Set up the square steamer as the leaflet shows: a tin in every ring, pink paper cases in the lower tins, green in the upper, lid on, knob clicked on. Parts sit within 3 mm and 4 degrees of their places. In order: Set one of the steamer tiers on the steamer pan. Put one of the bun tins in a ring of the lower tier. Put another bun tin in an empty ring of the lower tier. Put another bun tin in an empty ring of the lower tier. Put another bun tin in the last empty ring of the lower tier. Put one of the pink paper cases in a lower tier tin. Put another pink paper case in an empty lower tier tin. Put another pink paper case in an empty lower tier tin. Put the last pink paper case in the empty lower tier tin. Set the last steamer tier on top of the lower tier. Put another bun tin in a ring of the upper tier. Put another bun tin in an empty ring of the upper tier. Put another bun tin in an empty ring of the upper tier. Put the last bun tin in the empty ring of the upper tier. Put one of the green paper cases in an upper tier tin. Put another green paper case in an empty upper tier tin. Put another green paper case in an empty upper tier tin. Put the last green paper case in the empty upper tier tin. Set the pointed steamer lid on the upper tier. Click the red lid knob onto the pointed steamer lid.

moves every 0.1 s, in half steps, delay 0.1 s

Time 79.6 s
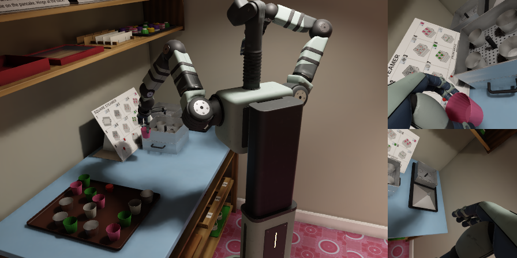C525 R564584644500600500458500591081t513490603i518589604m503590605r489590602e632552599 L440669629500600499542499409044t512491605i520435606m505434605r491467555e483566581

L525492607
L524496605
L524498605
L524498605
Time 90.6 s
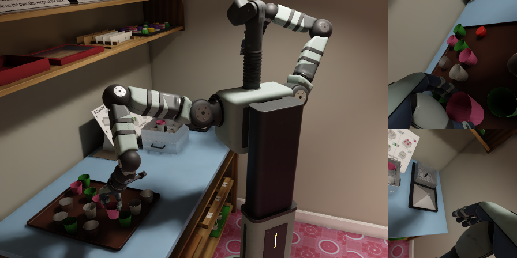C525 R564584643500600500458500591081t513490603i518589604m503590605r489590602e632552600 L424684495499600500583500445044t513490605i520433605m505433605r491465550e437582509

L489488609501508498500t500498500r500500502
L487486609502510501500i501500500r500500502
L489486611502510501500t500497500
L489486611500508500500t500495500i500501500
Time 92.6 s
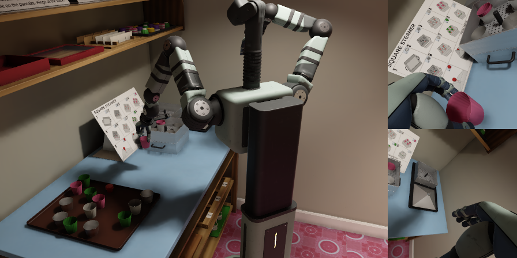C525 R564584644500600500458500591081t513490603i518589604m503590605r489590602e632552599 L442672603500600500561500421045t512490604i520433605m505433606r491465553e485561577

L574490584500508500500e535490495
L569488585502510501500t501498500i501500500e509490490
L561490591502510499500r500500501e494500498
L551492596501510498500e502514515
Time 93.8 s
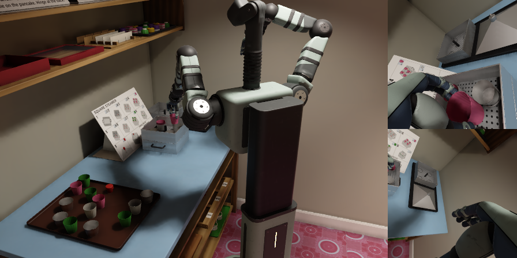C525 R564584644500600500458500591081t513490603i518589604m503590605r489590602e632552599 L473669668500600499543499410044t512490604i520433605m505433605r491466554e493578591

L508534531m500502500r500500499
L502528509
L499516498
hold
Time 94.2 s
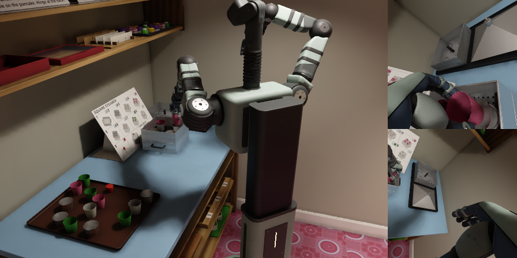C525 R564584644500600499458500591081t513490603i518589604m503590605r489590602e632552599 L474676674500600499541499409045t512490604i520433605m505433606r491466553e493585594

Lt500498500
Lr500500501
hold
Lt501497500
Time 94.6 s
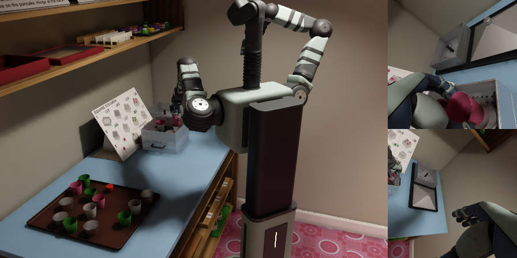C525 R564584644500600500458500591081t513490603i518589604m503590605r489590602e632552599 L474676674500600500541500409045t512490604i520433605m505433606r491466553e493585594

Lt501496500
L497498495r500500499
hold
Lt500497500
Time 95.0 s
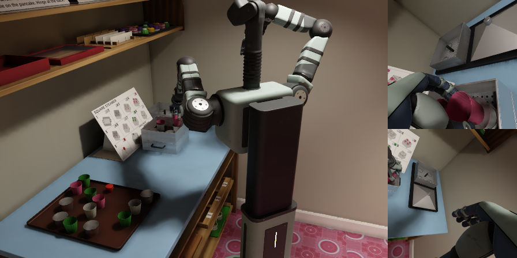C525 R564584644500600499458500591081t513490603i518589604m503590605r489590602e632552599 L474676674500600500541500409044t513490605i520433605m505433606r491466553e493585594

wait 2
L499512498t499498500
L499524498r500500501
L501532498
L500530500t500496500m500503499
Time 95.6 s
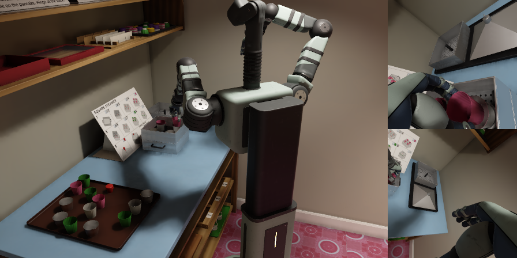C525 R564584644500600500458500591081t513490603i518589604m503590605r489590602e632552599 L474679674500600500541500409045t512490605i520433605m505433606r491466553e492588595

L501528498t500495500i500501500r500500499
L499520498t500496500
L499512498t500499500m500501500r500500499
L499504498t500501500i500499500m500499500r500500501
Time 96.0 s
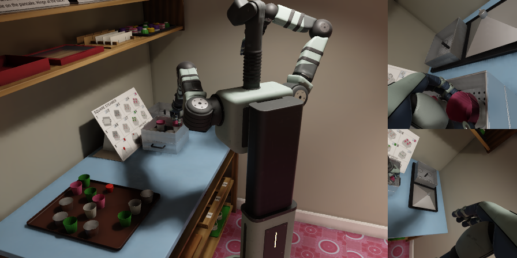C525 R564584644500600499458500591081t513490603i518589604m503590605r489590602e632552599 L474685675500600500541500409044t512490605i520433605m505433605r491466553e492592597

Lt500501500
Lt500501500i500498500m500499500
Lt500502500i500498500m500499500
Lt500504500i500496500m500497500
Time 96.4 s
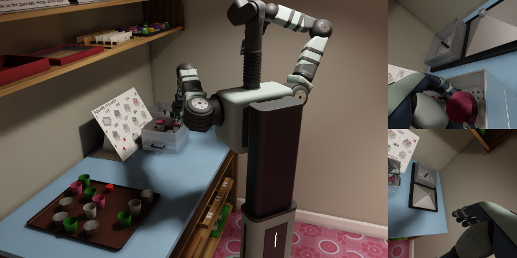C525 R564584644500600500458500591081t513490603i518589604m503590605r489590602e632552599 L474685675500600500541500409048t512492605i520431605m505432605r491466554e492592597

Li500496500m500496500
Lt500501500m500496500r500500501
L499494496t500501500i500498500m500497500
L497470495t500502500i500498500m500497500r500500501
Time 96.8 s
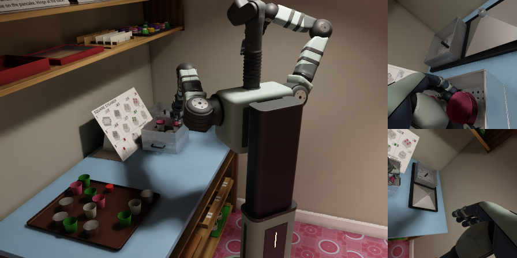C525 R564584644500600499458500591081t513490603i518589604m503590605r489590602e632552599 L474685675500600500541500409054t512494605i520427606m505428605r491466554e492592597

L493448490r500500501
L469448462500498500500
L445468432
L428484417501498498500
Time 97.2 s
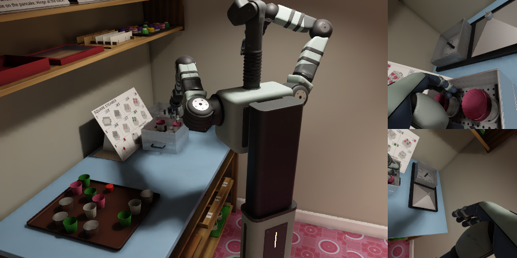C525 R565584644500600499458500591081t513490603i518589604m503590605r489590602e632552599 L468676668499600500542500409058t512496605i520426606m505425605r491466555e489581592

L423496413500496500500
L424500411
L427500412500498500500
L427498414500498500500
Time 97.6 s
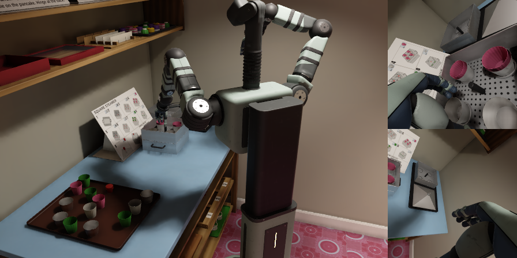C525 R564584644500600499458500591081t513490603i518589604m503590605r489590602e632552599 L453676649500600500544500410058t512496605i520426606m505425605r491466555e479573584

L425498414500496500500
L424500411
L426504412498498499500
L427508412498498499500
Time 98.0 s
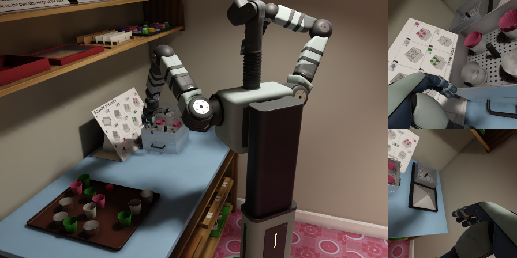C525 R564584643500600500458500591081t513490603i518589604m503590605r489590602e632552599 L437676631500600500546500411058t512496605i520426606m505425605r491466555e468569575

L427512414500496500500
L427514412
L429514415500498500500
L427514412500496500500
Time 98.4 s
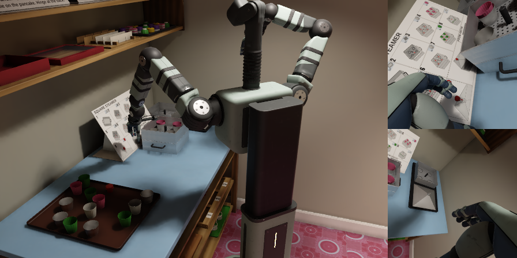C525 R564584644500600499458500591081t513490603i518589604m503590605r489590602e632552599 L422679614500600500547500412058t512496605i520426606m505425605r491466555e456570565

L427514414
L427516412500498500500
L429516413500498500500
L429514415500496500500
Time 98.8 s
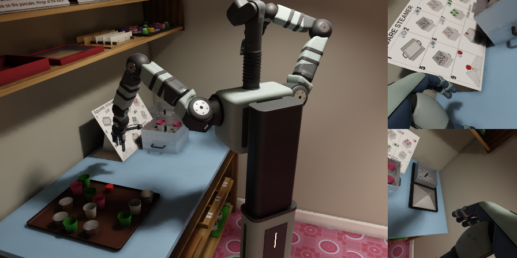C525 R564584643500600500458500591081t513490603i518589604m503590605r489590602e632552599 L407683596500600500549500413058t512496605i520426606m505425605r491466555e446574554

L429514415
L429514415500498500500
L429516415500496500500
L431516415
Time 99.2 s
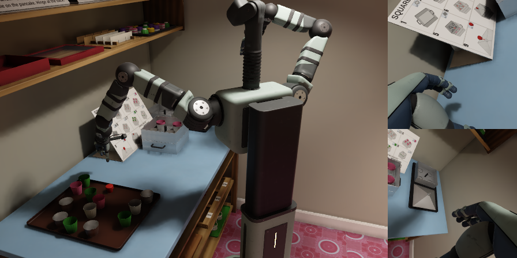C525 R564584643500600500458500591081t513490603i518589604m503590605r489590602e632552599 L392686578500600500551500414058t512496605i520426606m505425605r491466555e438581543

L431514415
L431512415500498500500
L431514415500496500500
L438514426
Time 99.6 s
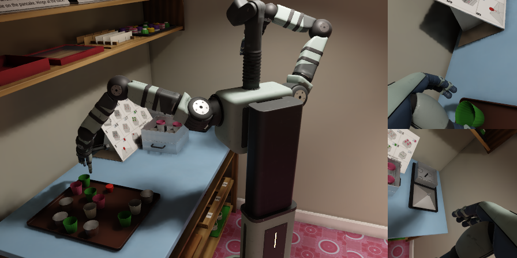C525 R564584643500600500458500591081t513490603i518589604m503590605r489590602e632552599 L377690560501600500552500415058t512496605i520426606m505425605r491466555e432591531

L449516437499498502500
L469518462499498502500
L487518482
L497510495
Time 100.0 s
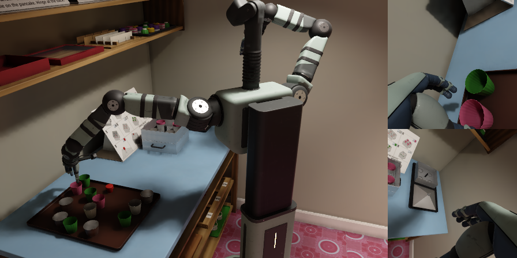C525 R563584643500600500458500591081t513490603i518589604m503590605r489590602e632552599 L369693551500600500553500415058t512496605i520426606m505425605r491466555e430598525

hold
L502498499
hold
hold
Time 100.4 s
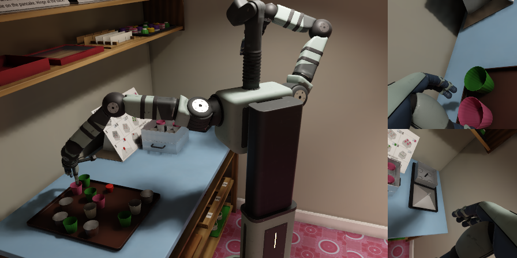C525 R564584644500600499458500591081t513490603i518589604m503590605r489590602e632552599 L369694551500600500554500416058t512496605i520426606m505425605r491466555e430600524

hold
L504496501
L506496502
L506496502
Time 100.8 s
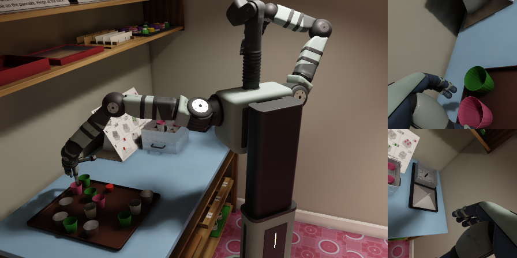C525 R564584643500600500458500591081t513490603i518589604m503590605r489590602e632552599 L369694551500600500554500416058t512496605i520426606m505425605r491466555e430600524

hold
hold
hold
L503508497
L503518497
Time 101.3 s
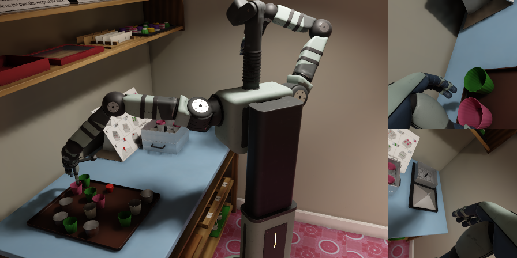C525 R564584643500600500458500591081t513490603i518589604m503590605r489590602e632552599 L369694551500600500554500416058t512496605i520426606m505425605r491466555e430600524

L504528495
L503528497t500499500i500501500m500502500
L503524497t500496500i500504500m500505500
L502514499
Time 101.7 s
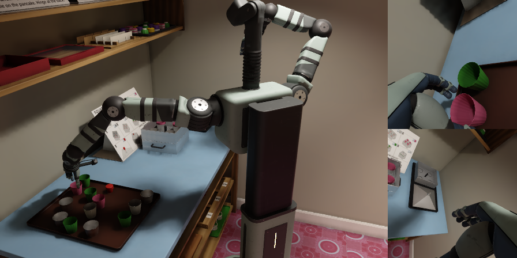C525 R564584643500600500458500591081t513490603i518589604m503590605r489590602e632552599 L369700550500600500554500416058t512496605i520426606m505426605r491466555e430604523

Lt500496500i500504500m500505500
Lt500496500i500504500
hold
Lt500497500m500502500
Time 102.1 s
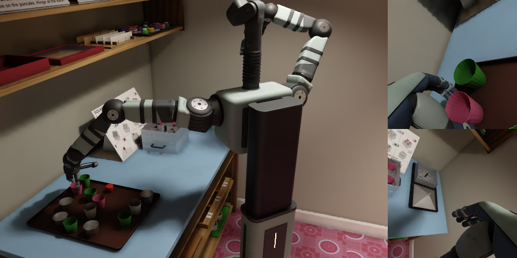C525 R564584643500600500458500591081t513490603i518589604m503590605r489590602e632552599 L369702550500600500554500416047t512491605i520432606m505432605r491466555e429606523

Lt501492499i500504499m500505499r500500498
L502494501t501487498i500506499m500507498
L504476501r500500497
L506452502t500491499m500506499
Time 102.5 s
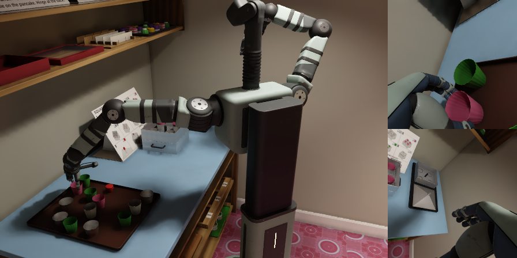C525 R564584643500600500458500591081t513490603i518589604m503590605r489590602e632552599 L369701550500600500554500416043t513488604i520433605m505433605r491466554e429606523

L514424510500502500500t500494500i499504500m500505500r500500498
L527412522t499496500i499503500m500504500r500500498
L549430545500502500500t500497500i500502500m500503500
L568458566500502500500t500497500i500501500m500502500r500499499
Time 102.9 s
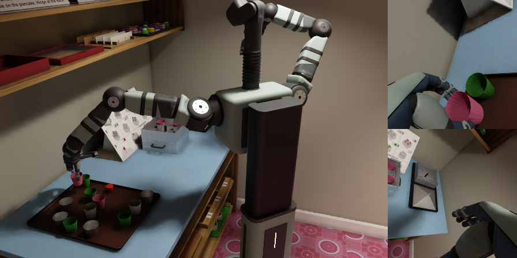C525 R564584643500600500458500591081t513490603i518589604m503590605r489590602e632552599 L373686554500600500553500415043t513489605i520434605m505434605r491466551e433589529

L580476577500504500500t500497500r500499500
L580480577t500498500i500501500r500500501
L580482577500504500500i500501500r500500502
L582482578m500502500e536458548
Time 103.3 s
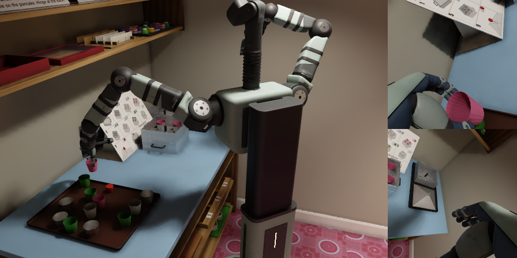C525 R564584644500600500458500591081t513490603i518589604m503590605r489590602e632552599 L388681570500600500551500414044t512490605i520434605m505434606r491466551e440577541

L582480578500504500500t500498500i499500500r500500502
L581478580
L579480579501504498500i500501500m500501499
L581482580i501500500r500500501
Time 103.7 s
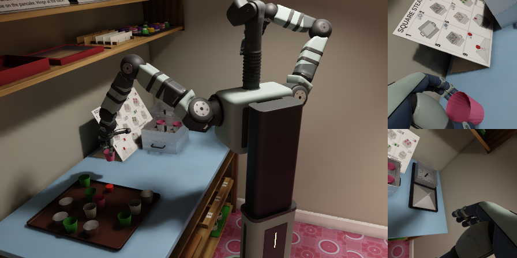C525 R564584643500600500458500591081t513490603i518589604m503590605r489590602e632552599 L403678585499600500549500413044t512490605i519433605m505434606r491466553e446571549

L582482578500504500500
L580480577t500497500i500501500m500502500
L582480578500504500500t500495500m500503500
L582480578t500494500i499502500r500500498
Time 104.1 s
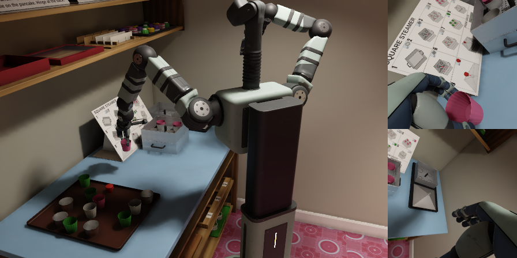C525 R564584644500600500458500591081t513490603i518589604m503590605r489590602e632552599 L419675602500600500547500412045t512490605i520433605m505433605r491466554e456566560

L579480579500504500500t500496500
L579480579
L580482577500502500500t500498500i500501500
L580484577502502501500m500502500r500500501
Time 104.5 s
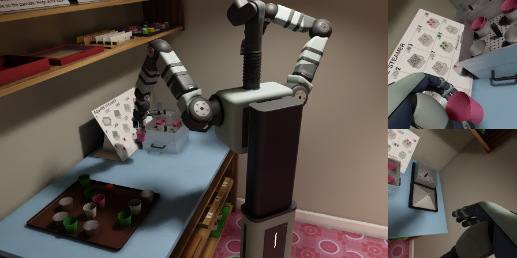C525 R564584644500600500458500591081t513490603i518589604m503590605r489590602e632552599 L438670621500600500545500411044t513490605i519434605m505434606r491466552e473562572

L580488577502504501500
L581492580500504500500t500498500
L581496580500504500500
L578500577r500500501
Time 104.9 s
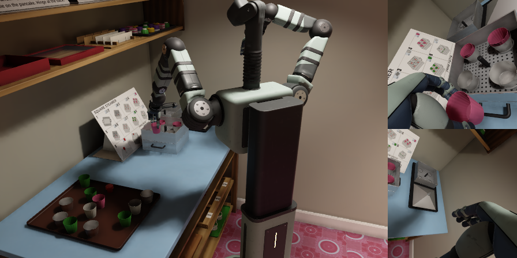C525 R564584644500600500458500591081t513490603i518589604m503590605r489590602e632552599 L452668636500600500543500410044t512490605i520433605m505434606r491466553e483563578

L565514563
L547530545502502501500
L525536522t500498500
L507530506
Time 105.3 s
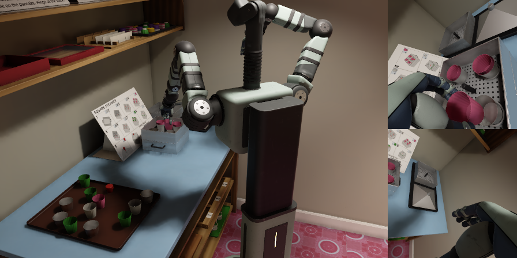C525 R564584644500600499458500591081t513490603i518589604m503590605r489590602e632552599 L466673650499600500542500409044t512490605i520433605m505434606r491466554e492570586

L497516497
hold
hold
hold
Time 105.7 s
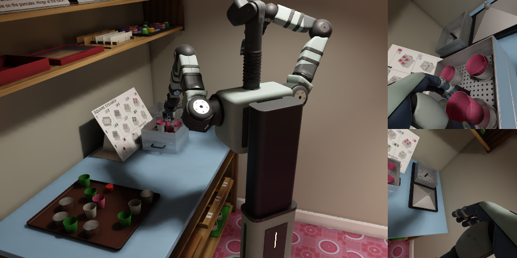C525 R564584644500600500458500591081t513490603i518589604m503590605r489590602e632552599 L466676651499600500541500409044t512490605i520433605m505434606r491466554e491571587

hold
hold
L499500498
L497500497
hold
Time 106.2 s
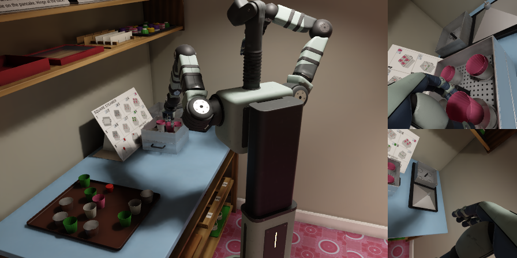C525 R564584644500600499458500591081t513490603i518589604m503590605r489590602e632552599 L466676651499600500541501409044t512490605i520433605m505434606r491466554e491571587

hold
hold
L501512498
L499526498
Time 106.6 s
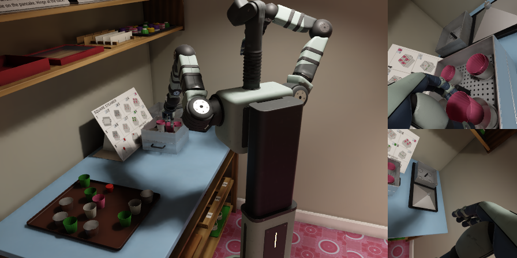C525 R564584644500600499458500591081t513490603i518589604m503590605r489590602e632552599 L466676651499600500541501409044t512490605i520433605m505434606r491466554e491572587

L499532498
L498532499
L498526499
L499520498m500501500
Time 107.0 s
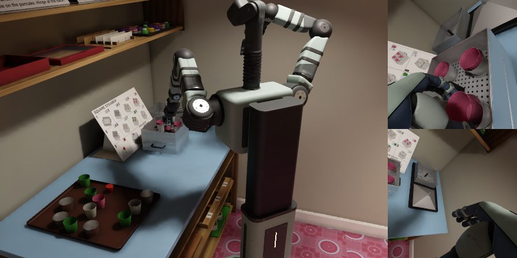C525 R564584644500600499458500591081t513490603i518589604m503590605r489590602e632552599 L466684651499600500541500409044t512490605i520434605m505434606r491466554e490577590

L501512496t500499500i500501500
Lt500501500i500499500m500499500
L501500498
Lt500501500i500498500m500499500
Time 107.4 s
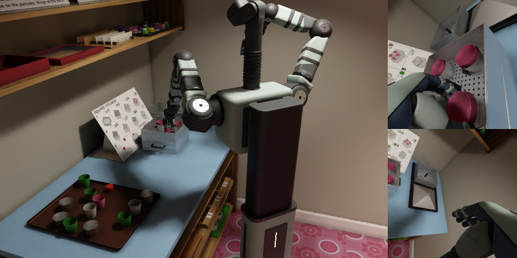C525 R564584644500600500458500591081t513490603i518589604m503590605r489590602e632552599 L466685651499600500542501409046t512491605i520433605m505433606r491466554e489578591

Lt500502500m500499500
Lt500504500i500496500m500497500
Li500495500m500495500
Lt500501500r500500501
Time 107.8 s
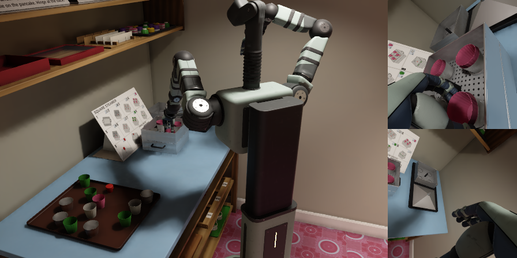C525 R564584644500600499458500591081t513490603i518589604m503590605r489590602e632552599 L466685651499600500541501409053t512494605i520429605m505430606r491466554e489578591

L499494498t500501500i500497500m500496500
L499472496t500501500i500498500
L496452491498496499500r500501501
L480452461500490500500
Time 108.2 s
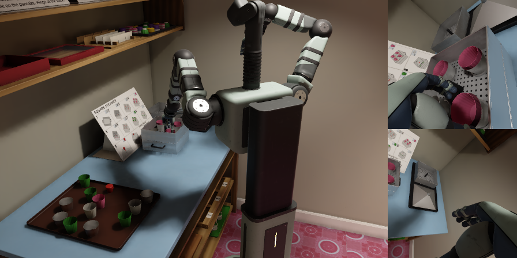C525 R564584644500600499458500591081t513490603i518589604m503590605r489590602e632552599 L466682651499600500542501409057t512495605i520426605m505426606r491466555e490577590

L464466429500486500500
L451482409501482498500
L449494404501480498500
L447504403500480500500
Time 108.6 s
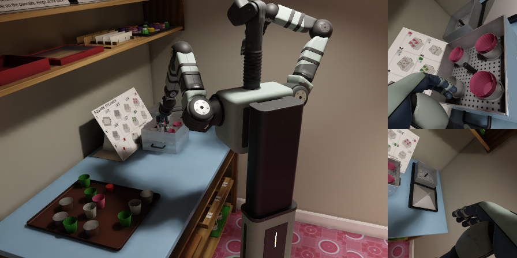C525 R564584643500600500458500591081t513490603i518589604m503590605r489590602e632552599 L458676636500600500551500414057t512496605i520426605m505426606r491467555e488568583

L447508403500480500500
L450508406500480500500
L451510405500482500500
L449512404500482500500
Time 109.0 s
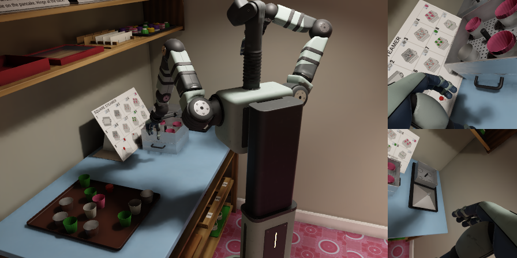C525 R564584644500600499458500591081t513490603i518589604m503590605r489590602e632552599 L448677617500600500563500423057t512496605i520426605m505426606r491467555e481564578

L449514404498480499500
L449514404498480499500
L450514406500482500500
L451514405500482500500
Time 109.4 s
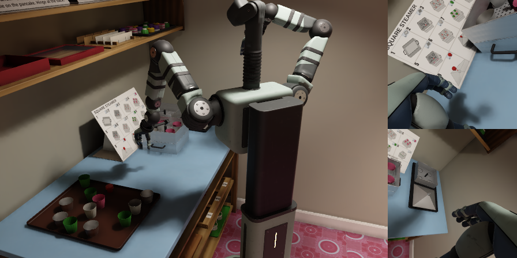C525 R564584644500600500458500591081t513490603i518589604m503590605r489590602e632552599 L437680597500600500573500432057t512496605i520426605m505426606r491467555e470564571

L451514403500480500500
L451514403500480500500
L451514405500480500500
L450514406500480500500e450516450
